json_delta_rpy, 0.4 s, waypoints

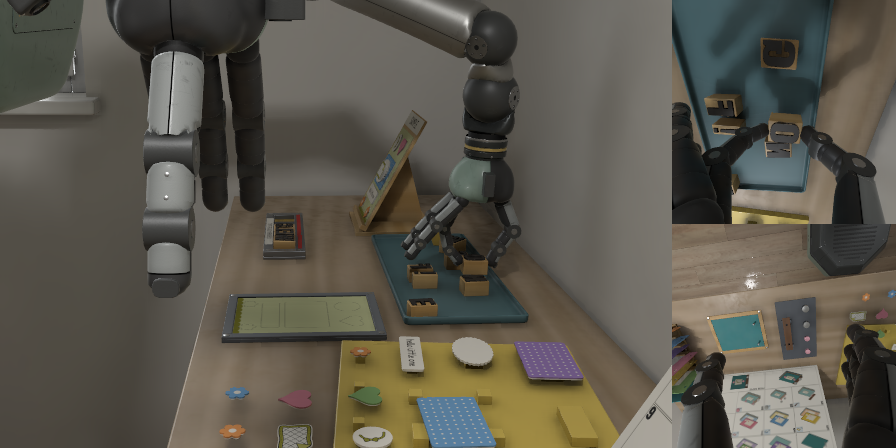R 366 -482 291, 0 0 -100, 0 100 0, 126, tips 0 -75 145, 23 74 147, 0 74 147, -23 74 147. L 652 221 49, -4 1 -100, 100 0 -4, 32, tips 0 27 145, 23 -96 134, 0 -23 147, -23 -96 135. Base. Camera 434 -887 398, 1 96 -26, 100 -1 1

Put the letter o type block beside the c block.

{"right": {"position": {"x": 0.1, "y": -0.2, "z": -0.1}, "rotation": {"roll": -0.1, "pitch": -0.1, "yaw": 0.0}}, "left": {"position": {"x": 0.2, "y": 0.0, "z": 23.2}, "rotation": {"roll": 0.0, "pitch": 0.1, "yaw": 0.0}, "grip": 0.14, "thumb": {"thumb_x": 0.0, "thumb_y": -4.9, "thumb_z": -0.9}, "index": {"index_x": 0.0, "index_y": 3.2, "index_z": 2.2}, "middle": {"middle_x": 0.0, "middle_y": 7.3, "middle_z": -1.8}, "ring": {"ring_x": 0.0, "ring_y": 8.7, "ring_z": 5.5}}, "base": {"forward": 0.0, "left": 0.1, "turn_left": 0.0}}
